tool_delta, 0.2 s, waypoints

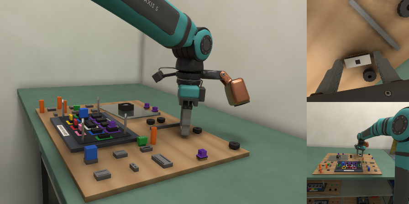R 98 224 664, 0 100 0, 6 0 100, 58. Camera 256, 1 23 97, 100 -5 0

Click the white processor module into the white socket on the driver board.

R500500500500500500475
